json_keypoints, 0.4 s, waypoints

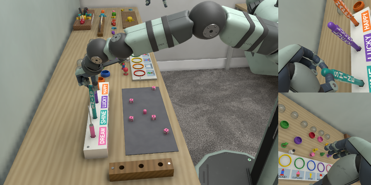R 546 -265 331, 0 0 -100, 97 -26 0, 81, tips 13 -10 103, 18 89 104, 3 90 105, -11 90 102. L 681 302 165, 0 -1 -100, -85 53 0, 3, tips 16 -28 91, 15 -49 92, 6 -38 53, -8 -36 47. Base. Camera 361 940 600, 19 -82 -54, -98 -22 -1
{"right": {"points": [546.1, -264.8, 450.7, 497.5, -252.0, 330.7, 594.7, -278.0, 330.7], "thumb": [12.5, -10.3, 103.3], "index": [17.8, 89.0, 104.3], "middle": [3.3, 89.6, 105.3], "ring": [-10.6, 89.9, 102.2]}, "left": {"points": [681.3, 302.2, 284.6, 671.5, 307.6, 164.5, 691.0, 295.4, 164.6], "thumb": [16.2, -27.8, 90.5], "index": [15.4, -49.4, 92.3], "middle": [5.7, -37.6, 53.1], "ring": [-8.1, -35.7, 46.6]}, "base": [0.0, 0.0, 0.000]}

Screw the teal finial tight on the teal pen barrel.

{"right": {"points": [545.9, -264.8, 450.7, 497.3, -252.0, 330.7, 594.5, -278.0, 330.7]}, "left": {"points": [680.8, 302.4, 284.5, 668.3, 309.4, 164.5, 692.8, 294.0, 164.5], "thumb": [16.4, -22.5, 90.7], "index": [15.2, -54.3, 92.8], "ring": [-8.1, -35.7, 46.5]}, "base": [0.1, -0.1, 0.000]}
